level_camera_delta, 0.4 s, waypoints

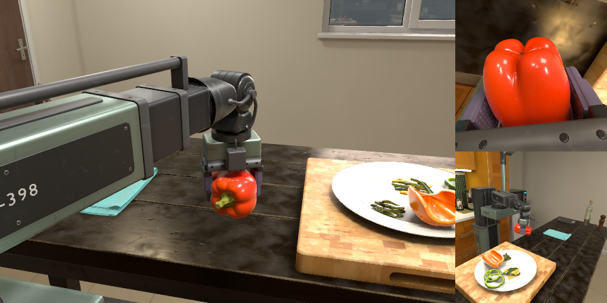R 5 340 651, 1 100 0, 98 -1 19, 77. Base. Camera 453, 0 38 93, 100 1 0

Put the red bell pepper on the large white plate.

R630494545499537499496 B500500500
